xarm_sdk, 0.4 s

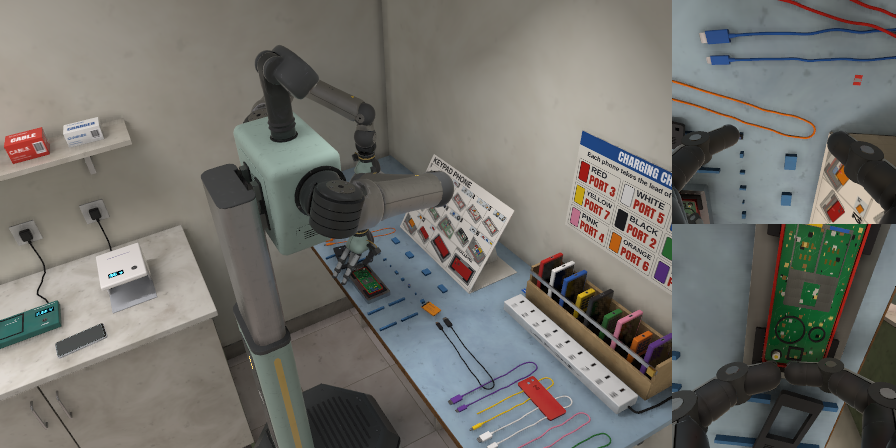R 274 99 892, -1 0 -100, -97 -25 1, 2, tips 0 -11 128, 23 101 130, 0 8 129, -23 101 130. L 438 338 992, 0 1 -100, 100 -1 0, 64, tips 0 41 140, 23 -101 130, 0 -40 141, -23 -103 129. Base. Camera -286 -1141 2066, 29 75 -59, 90 -43 -10
right.set_servo_cartesian([273.6, 98.7, 892.0, 179.4, 0.1, -75.7])
right.set_gripper_position(11)
right.move_thumb(0.0, -11.3, 128.0)
right.move_index(23.0, 101.4, 129.8)
right.move_middle(0.0, 8.0, 129.2)
right.move_ring(-23.0, 101.3, 130.1)
left.set_servo_cartesian([437.8, 338.5, 992.1, 179.8, -0.3, 89.7])
left.set_gripper_position(430)
left.move_thumb(0.0, 41.3, 139.8)
left.move_index(23.0, -101.3, 130.4)
left.move_middle(0.0, -40.2, 141.4)
left.move_ring(-23.0, -102.6, 129.0)
base.move(0.0, 0.0, 0.0)

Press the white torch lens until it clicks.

right.set_servo_cartesian([274.0, 99.3, 889.7, 179.4, 0.1, -75.7])
right.set_gripper_position(20)
right.move_thumb(0.0, -11.5, 129.2)
right.move_index(23.0, 102.6, 128.8)
right.move_middle(0.0, 9.3, 130.4)
right.move_ring(-23.0, 102.8, 128.9)
left.set_servo_cartesian([437.9, 338.4, 992.1, 179.8, -0.4, 89.7])
left.set_gripper_position(427)
left.move_thumb(0.0, 41.0, 139.7)
left.move_index(23.0, -102.4, 129.5)
left.move_middle(0.0, -40.8, 141.4)
left.move_ring(-23.0, -102.6, 128.9)
base.move(0.0, -0.1, 0.0)
